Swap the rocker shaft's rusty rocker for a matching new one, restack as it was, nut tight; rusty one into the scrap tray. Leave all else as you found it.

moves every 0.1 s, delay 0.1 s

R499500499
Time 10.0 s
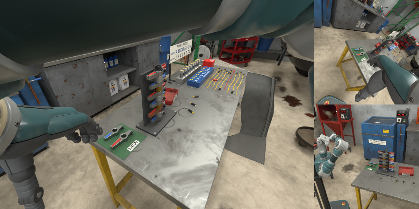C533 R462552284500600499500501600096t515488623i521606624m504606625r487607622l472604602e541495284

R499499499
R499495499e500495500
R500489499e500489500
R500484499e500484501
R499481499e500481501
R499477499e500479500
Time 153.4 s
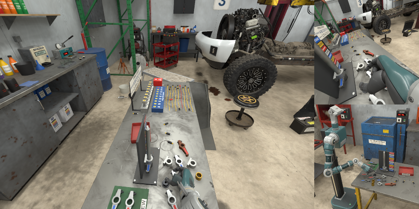C533 R512653333444565552567500574026t516518625i515575626m506544574r490540566l478539560e573640227

R463504459500505500500e465509466
R459506464500507500500e455509468
R455507469500509500500e454508478
R453509474500511500500e462507496
R454513479500514500500e461506504
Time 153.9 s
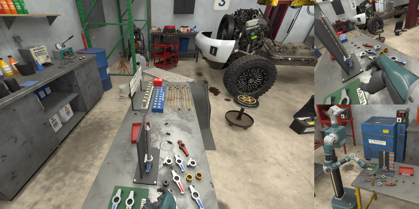C533 R491656316452565559578500563026t516518625i515575626m506544574r490540566l478539560e552644215

R458517485500516500500e452503501
R464519489500516500500e452501502
R471518493500515500500e463501511
R481514496500512500500e476501516
R488510498500508500500e485500513
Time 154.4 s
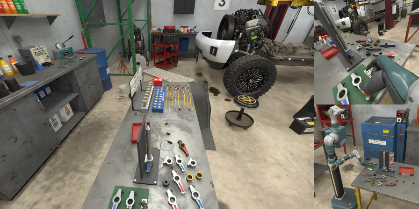C533 R475665311470564570592500539026t516518625i515575626m506544574r490540566l478539560e532645218

R494505499
hold
R500500499500500500500
hold
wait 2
R498504504t499499500i500501500e501501507
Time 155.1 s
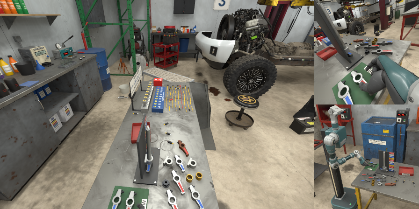C533 R473666310472564572593500536026t516518625i515575626m506544574r490540566l478539560e530645220

R497508508e502502514
R495511512500499500500e504503521
R495514514t500499500e505502525
R496513512e504501522
R496509508e502500516
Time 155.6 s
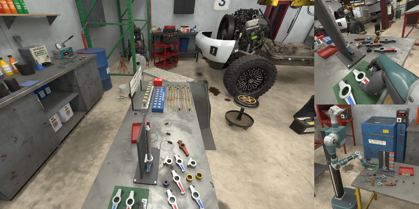C533 R471672316472564571593500537028t515517625i515576626m506544574r490540566l478539560e531646230

R498505504
hold
hold
Rl501500499
R499500499t500504500i500496500
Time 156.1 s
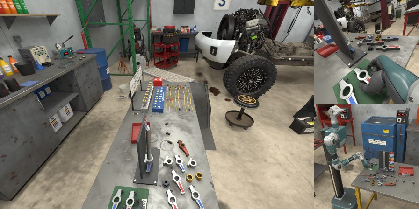C533 R471674317472564571593500537028t515517625i515576626m506544574r490540566l479539560e532646232

Rt500506500i500494500
Ri500494500
Rt500501500i500494500
Ri500494500
Ri500493500
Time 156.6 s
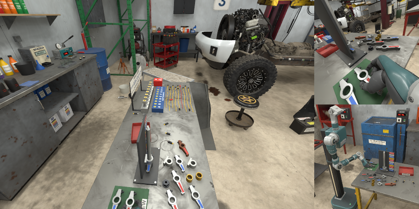C533 R471673317472564571593500537021t515520625i515568626m506544574r490540566l479539559e531646232

Rt501507499i501494499
Rt501518496i502485495m500500498r500500497l500501498
Rt502521495i503482494m500500497l500500497
Rt501520495m500500497r500500497
R500498499t502522494i503480493m500500497r500500497l501500498
R500492500t501519495i502482494m500500497r500500497l501501498e505500507
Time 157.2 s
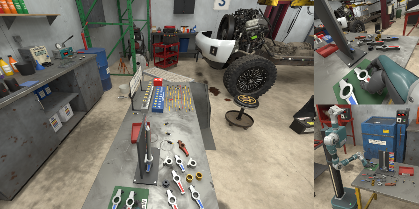C533 R471673317472564571593500537018t515522624i516567626m506544570r490540562l479539556e532646232

R500484500500499500500t501515497i501486496m500500497r500500497l501501498e508500514
R503471500500498500500t503517496i502484495m500500497r500500497l500500498e509500511
R509461500500497500500t504520495i503481494m500500497l500500498e512501505
R522459501500492500500t504523494i504479493m500500497r500501497l500500498e530501503
R536463503500487500500t504525493i504476492m500500497l500501498e550499503
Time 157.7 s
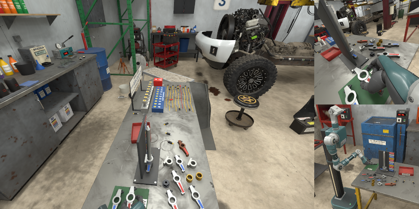C533 R478657318465565568589500546018t514523624i515567625m507544565r490540558l479540553e540646236

R545468506500484500500t504526492i504475491e562495502
R546470508501483500500m500501498r500501499l500501499e562491499
R542467513501486500500l500501499e555488505
R536464518500490500500e543486516
R527461525500494500500r499501499e526488525
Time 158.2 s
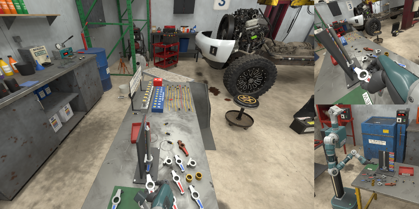C533 R497641323450565557576500566018t514523624i515567625m507545563r490542557l478542551e568641240

R520459529e511491531
R515458531501502500500e498493536
R512459532501504500500e491493539
R511459533500505500500e488491541
R511458533500505500500e487488542
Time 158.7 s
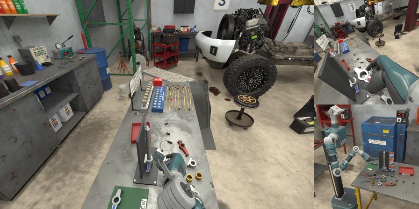C533 R506620340451565559577500564018t515523624i515567625m507545563r490542556l478542551e568637259

R508458533500505500500e485486543
R504459533500505500500e482483543
R491463531500506500500e475480544
R480468526501507500500e473478543
R477477517501506500500e475482532
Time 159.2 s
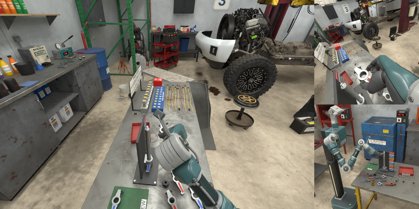C533 R505600358457565563583500556018t515523624i515567625m507545563r490542556l478542551e556627282

R482486509500504500500e481488519
R491493503
R497497500
hold
hold
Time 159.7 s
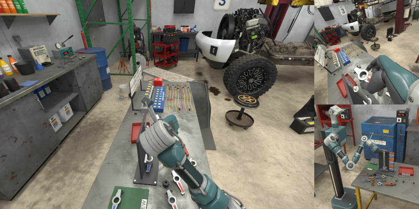C533 R501596361460565565585500553018t515523624i515567625m507545563r490542556l478542551e551623287

hold
hold
R490500500499501499500
R481502501
R474504503498501499500
R474506503497501498500
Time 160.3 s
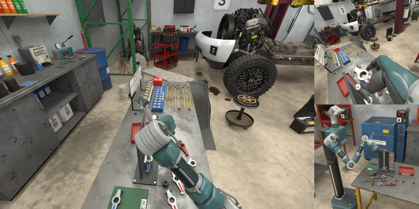C533 R496598362461566564585500552018t515523624i515567625m507545563r490542556l478542551e545623289

R483510501
R493516499
R499520498e506508492
R500522499501500501500e509509490
R500532499502500501500e511513483
